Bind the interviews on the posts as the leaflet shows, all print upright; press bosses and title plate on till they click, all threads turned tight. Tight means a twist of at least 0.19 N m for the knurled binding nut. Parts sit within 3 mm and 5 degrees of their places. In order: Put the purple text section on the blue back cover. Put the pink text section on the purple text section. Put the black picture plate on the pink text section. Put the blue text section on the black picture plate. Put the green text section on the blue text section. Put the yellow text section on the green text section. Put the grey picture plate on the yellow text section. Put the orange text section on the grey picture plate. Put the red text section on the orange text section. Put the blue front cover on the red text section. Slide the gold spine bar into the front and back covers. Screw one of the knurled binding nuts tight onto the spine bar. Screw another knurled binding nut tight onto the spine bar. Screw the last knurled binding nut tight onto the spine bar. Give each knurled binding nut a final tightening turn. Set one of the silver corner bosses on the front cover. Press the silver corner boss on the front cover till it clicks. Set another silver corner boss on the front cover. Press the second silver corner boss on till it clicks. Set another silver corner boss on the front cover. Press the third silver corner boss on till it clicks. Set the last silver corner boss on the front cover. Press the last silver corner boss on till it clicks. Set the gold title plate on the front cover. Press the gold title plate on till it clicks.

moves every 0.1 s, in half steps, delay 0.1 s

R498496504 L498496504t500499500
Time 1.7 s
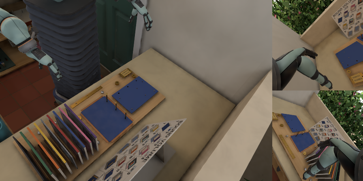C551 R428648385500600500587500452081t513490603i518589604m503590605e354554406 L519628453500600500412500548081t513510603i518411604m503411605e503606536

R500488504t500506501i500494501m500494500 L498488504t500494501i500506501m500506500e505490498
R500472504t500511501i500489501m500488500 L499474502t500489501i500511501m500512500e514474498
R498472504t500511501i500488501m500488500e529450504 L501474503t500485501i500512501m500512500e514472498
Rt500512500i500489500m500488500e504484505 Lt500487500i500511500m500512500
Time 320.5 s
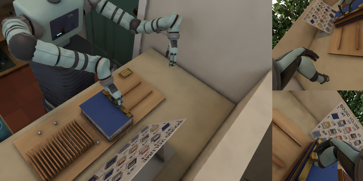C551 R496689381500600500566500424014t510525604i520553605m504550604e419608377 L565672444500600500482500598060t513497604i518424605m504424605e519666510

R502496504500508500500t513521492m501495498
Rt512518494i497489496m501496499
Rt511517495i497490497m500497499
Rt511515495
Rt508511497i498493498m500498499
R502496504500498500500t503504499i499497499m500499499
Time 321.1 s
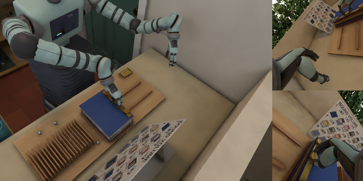C551 R496689381500600500562500422015t510524604i521554605m505550605e420608378 L565672444500600500482500598060t513497604i518424605m504424605e519666510

R502496504500496500500t500499500i501500500m501500500
Ri500501500m500501500
Rt501499500i500502500m500502500
Rt502498500i500503500m500503500
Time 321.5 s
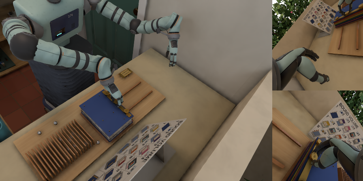C551 R496689381500600500564500423018t508522604i521554605m505551605e420608378 L565672444500600500482500598060t513497604i518424605m504424605e519666510

R499494504t502495500i500506500m500507500
R499484502t504494500m500509500
R499476502t503496500i499504500m500509500
R497480500t502499500m500504500
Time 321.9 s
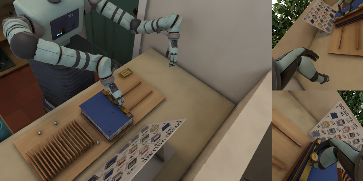C551 R497688382500600500564500423028t510518604i521559605m505558605e419607378 L566672444500600500482500598060t513497604i518424605m504424605e519666510

R497492500500498500500
Rm500499500
R497498500
hold
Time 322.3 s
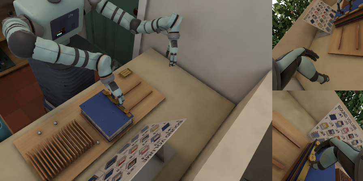C551 R497686382500600500564500423032t512517604i520561605m505562605e419606378 L566672444500600500482500598060t513497604i518424605m504424605e519666510

Rt500497501i499504501m500496499
Rt500489502i497513502m499484489
Rt500479501i496522500m499478475
Rt500476498i495523497m500480463
Rt501482497i495516496m501489472
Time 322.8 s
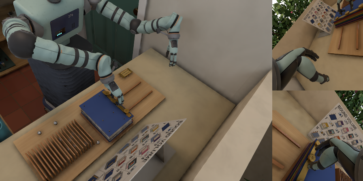C551 R497686382500600500564500423040t512507606i518573607m504547594e419606378 L566672444500600500482500598060t513497604i518424605m504424605e519666510

hold
Ri498503499m501498494
Rm500500496
Rm500501496
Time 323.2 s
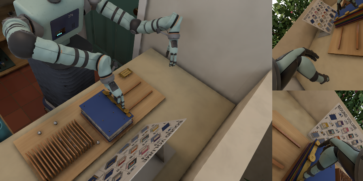C551 R497686382500600500564500423060t513490603i513589604m505536566e419606378 L566672444500600500482500598060t513497604i518424605m504424605e519666510

R497494503t500507501i500492501
R494484508500492500500t500511499i500485494
R486478517497482500500t500514493i500484489
R475486531496464502500t499513488i500488487
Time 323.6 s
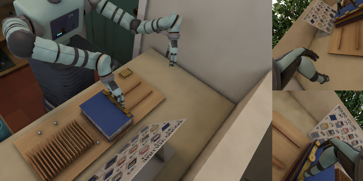C551 R496685382500600500566500425051t513495604i513581604m505537562e417605378 L566672444500600500482500598060t513497604i518424605m504424605e519666510

R466496545496448502500t500510488i501490492e466500482
R464506550496440502500t500511492i501489497e465508479
R463512552496438502500t501511496i501490499e467516478
R462520552496438502500t501510499i500495500e471520479
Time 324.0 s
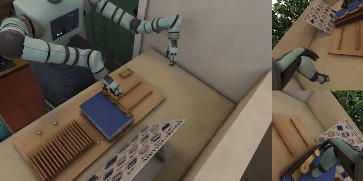C551 R490684391500600496588498453028t513510592i514565592m505537562e410605374 L565672444500600500482500598060t513497604i518424605m504424605e519666510

R461528551497440503500t500504499i500497500e480522484
R462534552497440503500e483522483
R464542550497440500500e493530486
R467552543497450500500t500501500
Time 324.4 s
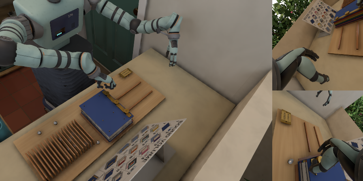C551 R482690402501600492600499497017t513518590i514559592m505537562e405609370 L565672444500600500482500598060t513497604i518424605m504424605e519666510

R473558532499462502500t500499500i500499500
R486552517500480503500t501503499i501495498m500500499
R495540506t501501500i500501500m500499500
R497520503i500501500
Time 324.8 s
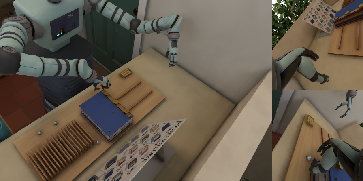C551 R477702409502600491597500526016t514518590i514558591m505537562e406617368 L565672444500600500482500598060t513497604i518424605m504424605e519666510

Rm500500501
hold
hold
hold
R500508500501498498500
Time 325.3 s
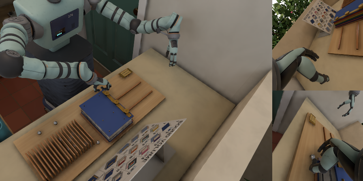C551 R477705409502600491597500526015t514520590i514558591m505537563e406619367 L565672444500600500482500598060t513497604i518424605m504424605e519666510

R498520499
R497522500
R499520502
R499510502
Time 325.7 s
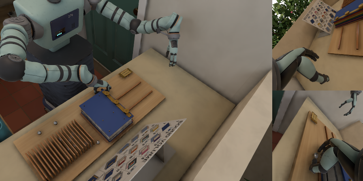C551 R477709408503600492596500527015t514520590i514558591m505537563e406623366 L565672444500600500482500598060t513497604i518424605m504424605e519666510

R497502503
hold
hold
Rt500505500i500496501
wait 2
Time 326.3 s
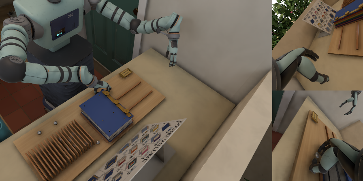C551 R477710409503600492596499527015t514520590i514558591m505537563e407625366 L565672444500600500482500598060t513497604i518424605m504424605e519666510

Ri500495500
Rt500502500
Ri500495500
Rt500502500i500495500
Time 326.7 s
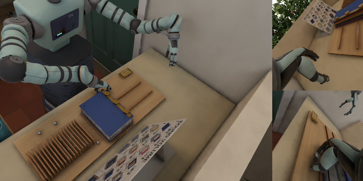C551 R477710409503600492596499527009t514525590i514555591m505537563e407625366 L566672444500600500482500598060t513497604i518424605m504424605e519666510

Rt500502500
Rt500502500i500495500
Rt500501500i500497500
Rt500500499i500498499m500500499
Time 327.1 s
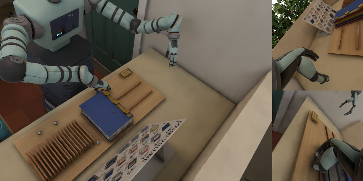C551 R477710409503600492596499527005t514527591i515553591m505537563e407625366 L566672444500600500482500598060t513497604i518424605m504424605e519666510

Rt501502498i501496498m500500497
R494488501
R497466500t501503499m500500497
R497438497498506499500t500504499m500500497
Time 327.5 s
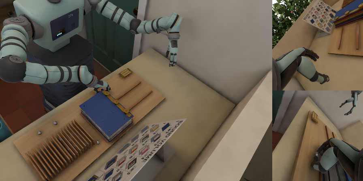C551 R477710409503600492596499527005t515527590i515551590m505537560e406624366 L566672444500600500482500598060t513497604i518424605m504424605e519666510

R496412492498520499500e481432513 Le500496497
R496414486498542499500i500497500m500500497e487440515
R495440478498566499500e498462512
R494464469500580497500i500496499m500500497e517478514
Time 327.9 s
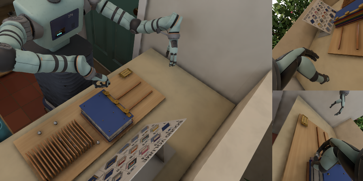C551 R477694406502600491599499510004t514527590i515551591m505537557e402612368 L565672444500600500482500598060t513497604i518424605m504424605e519666511

R495478468500584497500
R495484468497584497500
R495490468497584497500t501504498i501495498m500501498
R494494469497584497500e559478538
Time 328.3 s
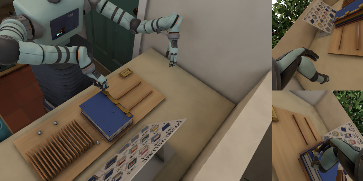C551 R476688399498600491587497450004t514527590i515551591m505537555e407607372 L566672444500600500482500598060t513497604i518424605m504424605e519666510

R494500469496582499500e561478542
R495508475496566499500e553490536
R497520485496544499500e544502526
R496518492498524499500
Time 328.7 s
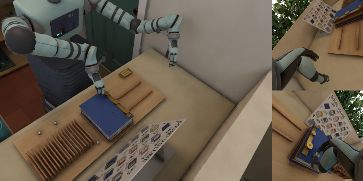C551 R475689393495600492545495411004t515527590i515550591m505538553e418603379 L566672444500600500482500598060t513497604i518424605m504424605e519666510

R497508497
hold
hold
hold
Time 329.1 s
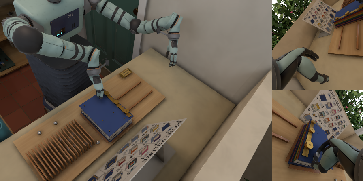C551 R474692392495600492536494407004t515527590i515550591m505538553e422604381 L565672444500600500482500598060t513497604i518424605m504424605e519666510

hold
R497500500
R496502499
R494504501
R497504500
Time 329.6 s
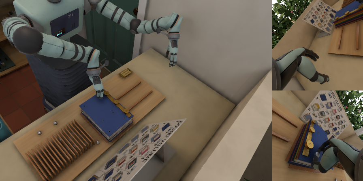C551 R474693391494599492536494407005t515527590i515550591m505538553e422604381 L566672444500600500482500598060t513497604i518424605m504424605e519666510

R499504502
R499504502
hold
hold
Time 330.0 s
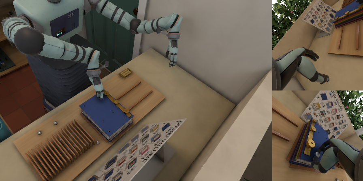C551 R474694392494599492536494407005t515527590i515550591m505538553e422605381 L566672444500600500482500598060t513497604i518424605m504424605e519666510

hold
R497498500t500502500i500498499
Rt499500500i500499500
Rt500499500i500501500
Rt500498500i500502500
Rt500497500i500503500
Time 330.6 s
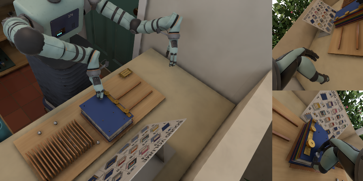C551 R474694392494599492536494407006t514526590i515551592m505538553e422605381 L566672444500600500482500598060t513497604i518424605m504424605e519666510

Rt500497500i500503500
Rt499494500i499506500m500499503
Rt499494501m500500505
Rt499494501m500500505
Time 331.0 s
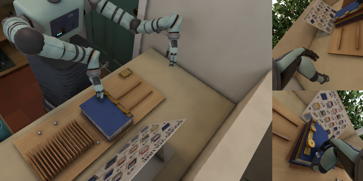C551 R474694392494599492536494407011t514523590i515554591m505538553e422605381 L566672444500600500482500598060t513497604i518424605m504424605e519666510

Rt500496501m500500505
R498490499m500500504
R500476497501500498500m500499504
R503476490507500495500t500502500
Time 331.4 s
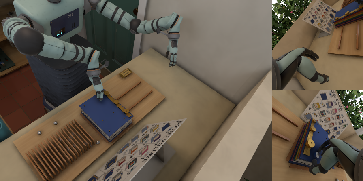C551 R474693391494600492536494407018t514517590i514558592m505537560e422605381 L566672444500600500482500598060t513497604i518424605m504424605e519666510

R508490478513500490500t500503500
R506502477513500490500
R502510488t500502500
R500516497
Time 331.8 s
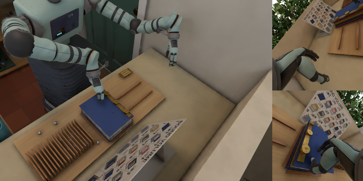C551 R476691388500600499535499406016t514519590i514558592m505536562e416605377 L565672444500600500482500598060t513497604i518424605m504424605e519666510

R498522499t501502501
R500522497
R499520494t501501502
hold
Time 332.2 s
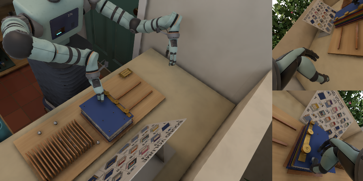C551 R476692389501600500536500407014t513521588i514558592m505536562e416607376 L565672445500600500482500598060t513497604i518424605m504424605e519666510

Rt502500504
hold
R499508492t503499505i500501500
R498490490t503498505
R480482481497492500500t502498505
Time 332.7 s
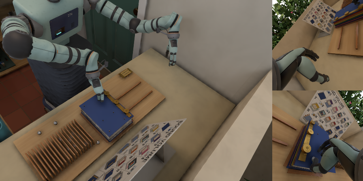C551 R476692389500600501536500407013t513521588i514558592m505536562e416607376 L565672445500600500482500598060t513497604i518424605m504424605e519666510

R447484470498478499500
R418488461498466499500t499500499
R405500455500460500500
R403510451500460500500
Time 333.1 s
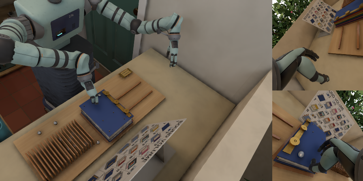C551 R467690382500600500549500413016t515519593i514559592m505536562e399607369 L566673444500600500482500598060t513497604i518424605m504424605e519666510

R405518448500460500500
R408526448499458502500
R410532449499460502500
R414534453500462500500
